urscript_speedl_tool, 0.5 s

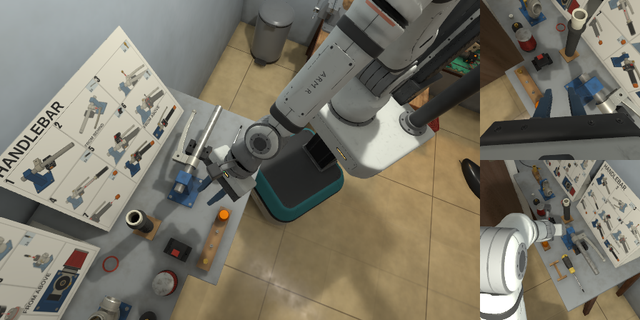R 2 603 158, -47 84 -29, -63 -9 77, 29. Camera 745, 12 92 38, 99 -13 0

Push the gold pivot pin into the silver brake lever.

speedl(in_tool([0.035, -0.172, 0.076, -0.44, 0.36, 0.49]), a=5)
rq_move(189)
